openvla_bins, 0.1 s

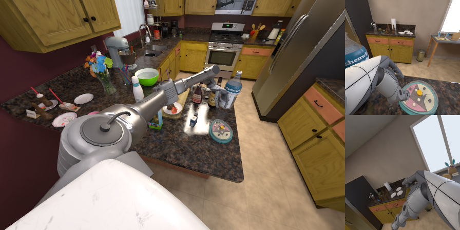R 552 73 -27, 47 -27 84, 88 23 -41, 104, tips 9 -10 133, 25 112 135, 7 113 135, -11 113 131. L 333 -63 779, 7 98 20, -99 10 -13, 23, tips 14 -23 134, 16 -79 135, 7 -47 80, -11 -43 71. Base. Head 43 45. Camera 701, 0 -70 -71

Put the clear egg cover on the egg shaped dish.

done
